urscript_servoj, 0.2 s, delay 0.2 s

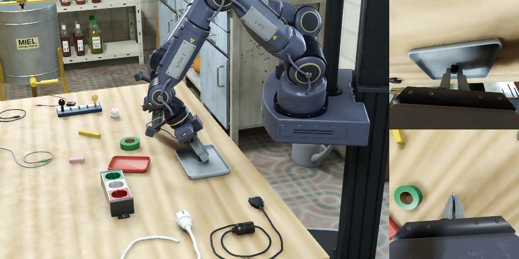R joints -28 76 20 67 -55 60 93, 502 148 23, 17 -7 -98, -37 -93 0, 4. L joints 11 42 -16 102 -16 60 0, 329 333 28, -50 -8 -86, 16 -99 0, 16. Torso joints 540. Base. Camera 131 1807 787, 14 -90 -42, -99 -14 -2
servoj([-0.4971, 1.3277, 0.3557, 1.1675, -0.9611, 1.0405, 1.6231]) # right
rq_move(245) # right
servoj([0.1880, 0.7329, -0.2768, 1.7858, -0.2737, 1.0500, 0.0063]) # left
rq_move(219) # left
set_torso([0.540])
set_base([0.000, 0.000, 0.0000])

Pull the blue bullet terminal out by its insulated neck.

servoj([-0.4978, 1.3383, 0.3503, 1.1649, -0.9644, 1.0305, 1.6264]) # right
rq_move(255) # right
servoj([0.1935, 0.7500, -0.2763, 1.7822, -0.2733, 1.0332, 0.0069]) # left
rq_move(255) # left
set_base([0.000, 0.000, -0.0005])
